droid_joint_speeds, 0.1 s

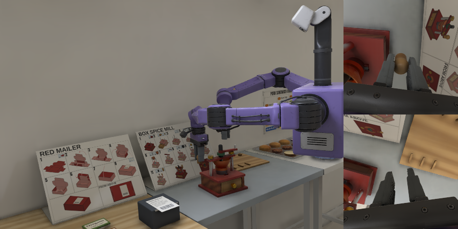R joints 115 33 60 93 85 89 24, 535 -149 192, 0 0 -100, 1 -100 0, 27. L joints 90 16 82 68 -58 -99 -43, 586 56 127, 1 0 -100, 82 -58 1, 27. Torso joints 829. Base. Camera -137 1360 568, 55 -82 -15, -84 -54 -7

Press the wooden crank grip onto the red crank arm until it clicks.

[0.00, 0.00, 0.00, 0.00, 0.00, 0.00, 0.00, 0.71, 0.29, 0.19, 0.04, 0.74, 0.27, -0.22, 0.19, 0.99, -0.001, 0.000, 0.000, 0.00]
